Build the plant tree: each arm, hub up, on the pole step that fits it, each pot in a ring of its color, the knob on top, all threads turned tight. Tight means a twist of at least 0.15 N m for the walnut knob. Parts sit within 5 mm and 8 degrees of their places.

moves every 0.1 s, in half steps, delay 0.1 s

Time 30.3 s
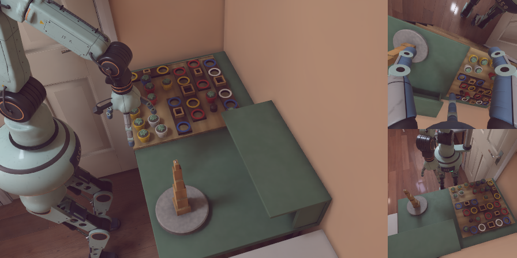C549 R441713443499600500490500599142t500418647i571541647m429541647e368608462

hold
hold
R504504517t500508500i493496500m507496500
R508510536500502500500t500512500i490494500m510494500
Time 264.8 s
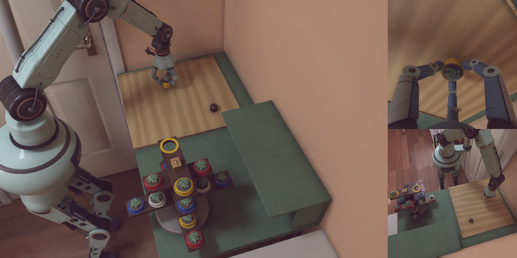C549 R459764550500600500592500538041t500472646i525514646m476514646e412644508

R505440432
R506440419i470484483m529483483
R505442413
R506442409
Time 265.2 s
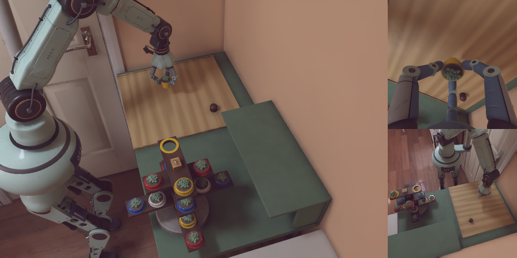C549 R460752535500600500592500538041t500472646i525515646m476514646e408634497

R507444407m530482482
R508448408
R508448408
R507450407
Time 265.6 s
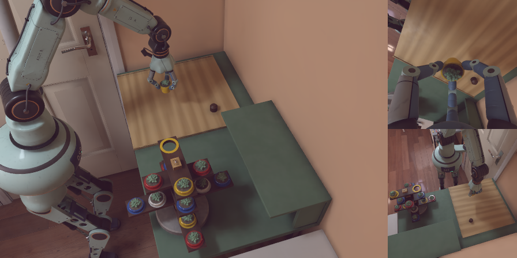C549 R462740515500600501592500538041t500472646i525515646m476514646e402624484

R506450404
R508452405
R511452405
R511452405
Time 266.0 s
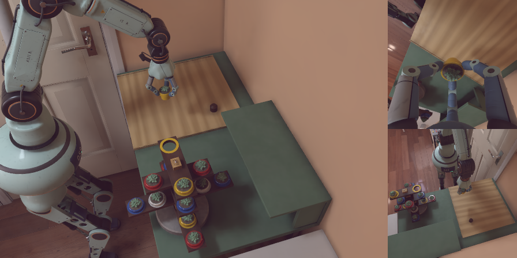C549 R463729494500600501592500538041t500472646i525515646m476514646e395618474

R509454404
R509454404
R510454402
R510456402
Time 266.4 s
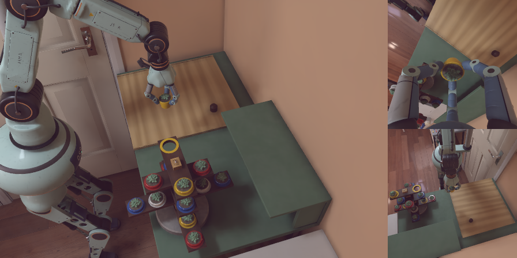C549 R465719474500600501592500538041t500472646i525515646m476514646e390615467

R512458403
R511458405
R510458402
R511460400
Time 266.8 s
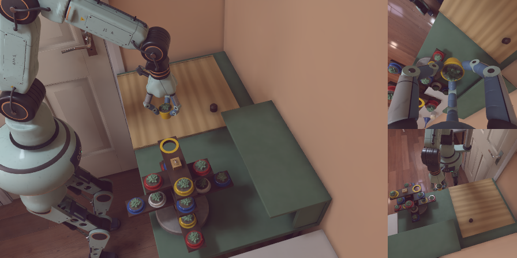C549 R467709453500600501592500538041t500472646i525515646m476514646e388614462

R512462399
R511462400
R511466405
R509474415
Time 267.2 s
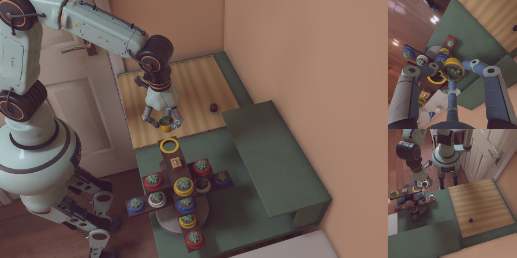C549 R470701431500600501592500538041t500472646i525515646m476514646e390615456

R507484436
R505494458
R503498481
hold
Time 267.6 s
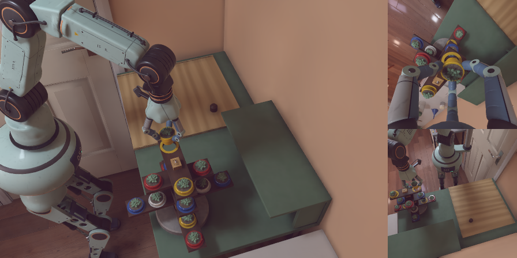C549 R471698418499600501593500538041t500472646i525515646m476514646e393617451

hold
hold
Rt500523490i469484482m530483482
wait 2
R500512500
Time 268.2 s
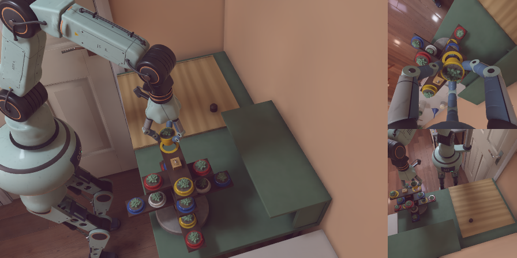C549 R471698418500600500593500538041t500472646i525515646m476514646e393617451

R501526498
R501536498
R500542500t500517493i476487488m524487488
R500534500t500506498i491495497m509495497
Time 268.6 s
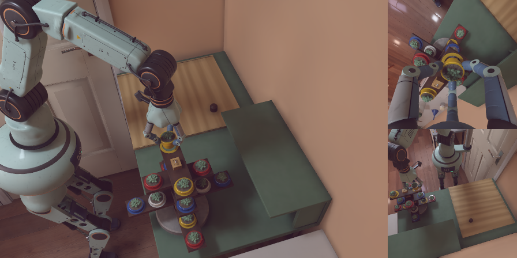C549 R471703418499600500593500538041t500472646i525515646m476514646e394618451

R500524500t500499500i501500500m499500500
R500512500t500497500i503502500m498501500
Rt500496500i504503500m496502500
Rt500494500i504503500m495503500
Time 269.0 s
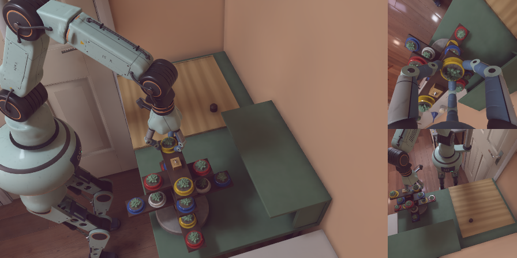C549 R471708418499600500593500538045t500470646i527516646m474515647e396618450

R500500500t500496500i503502500m495503500
Ri502500500m497502500
R500498500t500504500i497497500m504498500
R500482500m504498500
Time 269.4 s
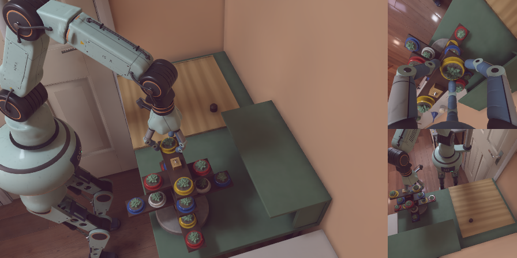C549 R471708418500600500593500538055t500465646i531518646m469518647e396618450

R501464503i496498500m504497500
R503454514i497498499m503498499
R509458531t500509498i488493496m512493496
R516482557500494500500t500502500i496498499m504498499
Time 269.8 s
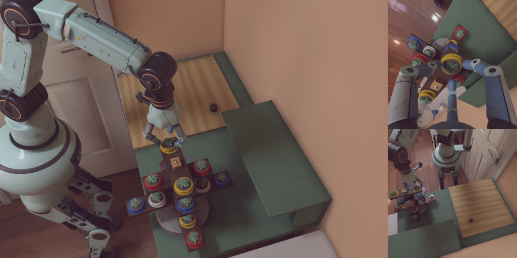C549 R472701420500600500593500538045t500469646i526515646m474515646e394617452

R521510582500490500500t500508498i490494497m510494497
R526530594500488500500t500496501i505503502m494503502
R526542597500488500500
R527550595501488498500t500495502i507504503
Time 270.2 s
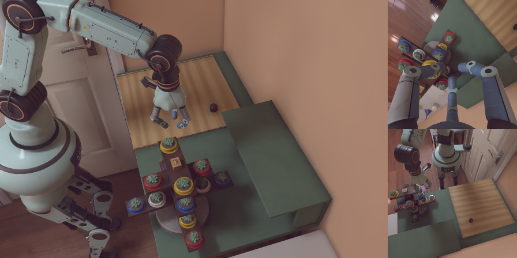C549 R476702435500600500590501543030t500475645i519511644m481511644e395617456

R528554594503488499500m497502501
R529554589503488499500
R528558586501488498500
R528560586500488500500
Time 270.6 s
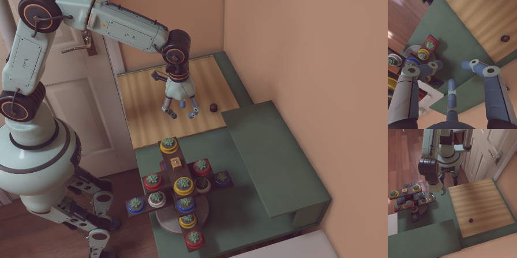C549 R482714455500600500586500551044t500470647i526515647m474515646e401620461

R531560586500488500500
R534562585501488498500
R533564582503488499500
R534562581503488499500
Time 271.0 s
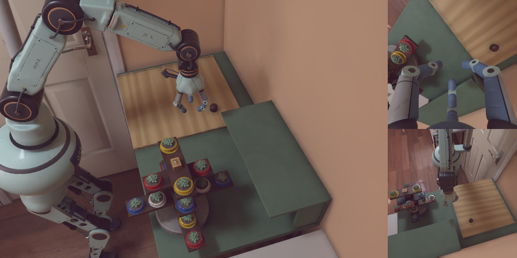C549 R489729476500600499580501560044t500470647i526515647m474515646e413630470

R537564580501488498500
R538564578501488498500
R538566578501488498500
R541568578501486498500
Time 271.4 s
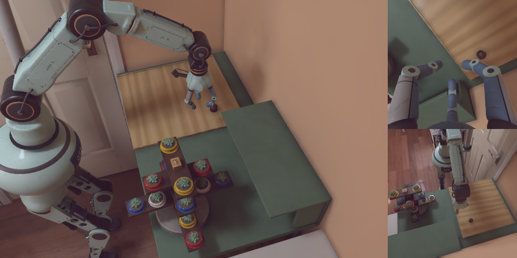C549 R496741492499600500575501566044t500470647i526515647m474515646e421638476

R541566573501486498500
R541566571501488498500
R538564567501490498500
R531550553501494498500
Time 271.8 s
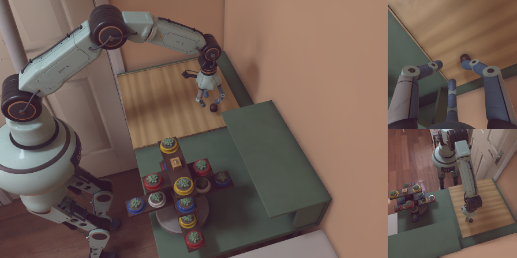C549 R505756508499600499568501573044t500470647i526515647m474515646e431655486

R522532533501496498500
R512516515
hold
R500500500
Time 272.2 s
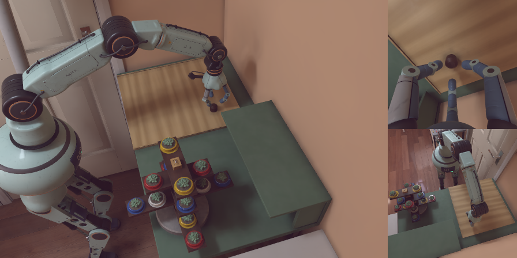C549 R510764517500600500565501576044t500470647i526515647m474515646e435666491

hold
hold
R499510497
R498524496
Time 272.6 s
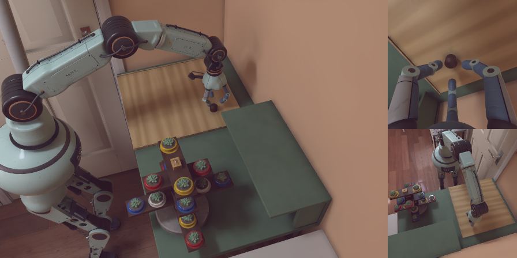C549 R509764517500600500565500576044t500470647i526515647m474515646e435666491

R498536496
R497540498t500507500i494497500m505497500
R497536498t500504499i496498499m503498499
R500526500t500513495i483490493m516491493
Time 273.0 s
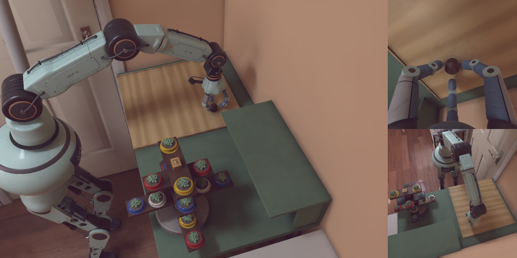C549 R509771516500600500565500576042t500471647i525514647m475514646e436669491

R500514500t500505500i495497500m504498500
Rt500500501i501501501m498501502
Rt500508497i488494495m511494496
Rt500520489i474485482m526485483
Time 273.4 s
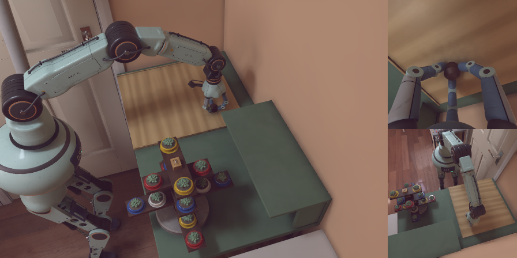C549 R509774516500600500565500576030t500477646i519511646m479512646e436670491

R500498500t500527483i466481473m534481473
R501482498i467481474
R500466493t500525485i468482475m533482475
R498448473500490500500t500524486
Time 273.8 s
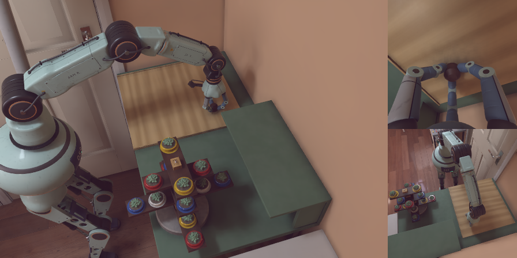C549 R509773516500600500565500576025t500480644i517510645m481510645e436669491

R496434450500480500500
R493428432500472500500
R493428422500466500500
R491430416500464500500
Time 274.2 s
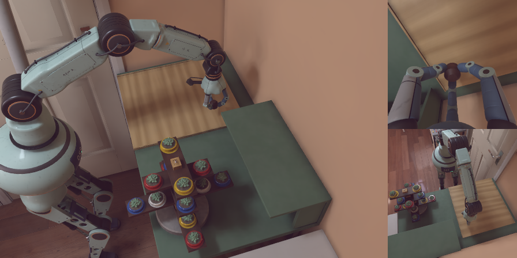C549 R508758504500600500552500585025t500480644i517510645m482510645e432655482

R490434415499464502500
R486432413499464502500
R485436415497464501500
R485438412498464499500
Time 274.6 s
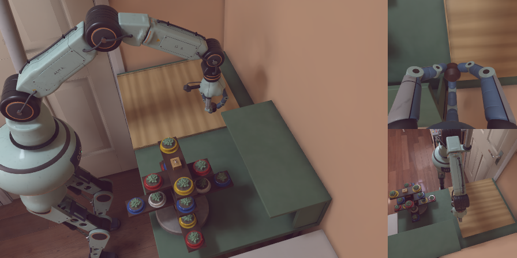C549 R506745488500600501530499595025t500480644i517510645m482510645e428646475

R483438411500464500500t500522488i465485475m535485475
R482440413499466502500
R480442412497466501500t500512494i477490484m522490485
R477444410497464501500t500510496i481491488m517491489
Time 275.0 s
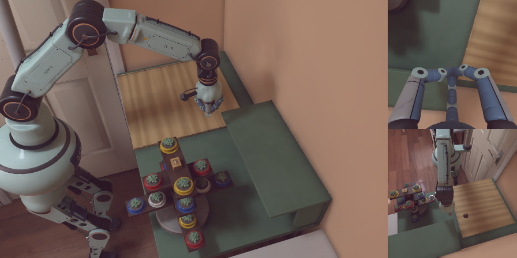C549 R502731469500600501504499600000t500494637i506502638m494503638e421637466

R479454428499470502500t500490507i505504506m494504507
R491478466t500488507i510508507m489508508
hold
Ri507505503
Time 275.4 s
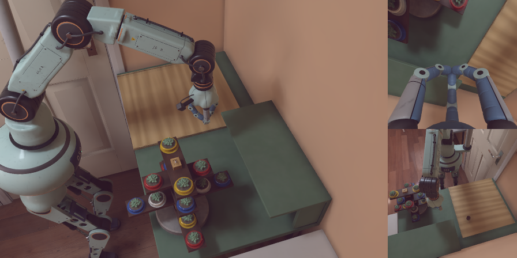C549 R498722454500600500484500599007t500487644i509504643m490505643e416632460

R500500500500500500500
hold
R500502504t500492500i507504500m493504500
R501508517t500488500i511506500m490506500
